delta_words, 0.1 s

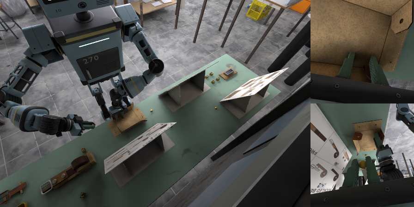R -329 781 364, 55 76 34, -61 9 79, 17. L -224 976 514, 0 97 -25, -81 -15 -57, 33. Base. Camera 1795, 3 83 55, 100 -3 0

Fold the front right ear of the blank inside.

R right 1 near 1 close 17 L right 1 down 8 away 6 cw 12 close 4 B500500500
